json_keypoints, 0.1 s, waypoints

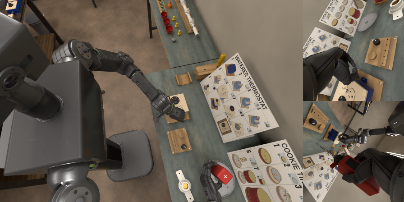R 494 -229 291, 79 56 -26, -58 82 0, 35, tips 20 11 104, 17 61 106, 2 58 106, -10 56 102, -24 83 88. L 430 40 117, 7 10 -99, -81 59 0, 0, tips 14 -28 91, 16 -45 92, 6 -37 57, -8 -35 51, -17 -33 47. Base. Camera 286 -184 953, 3 40 -92, 98 -20 -6
{"right": {"points": [399.7, -296.2, 322.2, 510.4, -251.9, 291.3, 478.4, -206.6, 291.5], "thumb": [19.8, 11.4, 104.2], "index": [16.9, 60.8, 106.1], "middle": [2.4, 58.1, 106.0], "ring": [-10.1, 55.8, 101.8], "little": [-24.3, 83.0, 88.2]}, "left": {"points": [421.2, 28.3, 235.7, 421.4, 46.3, 116.6, 437.6, 34.6, 116.5], "thumb": [14.1, -28.1, 90.6], "index": [15.9, -44.7, 92.4], "middle": [5.6, -36.5, 57.4], "ring": [-8.0, -34.8, 50.6], "little": [-17.2, -32.9, 47.3]}, "base": [0.0, 0.0, 0.000]}

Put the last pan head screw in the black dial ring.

{"right": {"points": [398.6, -296.2, 322.9, 505.3, -246.3, 291.9, 481.4, -212.4, 292.0], "thumb": [15.4, 38.0, 97.7], "index": [16.9, 48.8, 103.5], "middle": [3.2, 48.1, 101.8], "ring": [-10.6, 52.0, 101.1], "little": [-24.2, 83.0, 88.2]}, "left": {"points": [428.3, 65.2, 247.2, 428.6, 82.3, 128.0, 444.8, 70.6, 128.0], "thumb": [15.4, -32.8, 88.3], "index": [16.4, -41.7, 90.8], "middle": [5.5, -36.6, 56.9], "ring": [-8.1, -34.3, 50.7], "little": [-17.2, -32.9, 47.2]}, "base": [-0.2, -0.2, -0.001]}
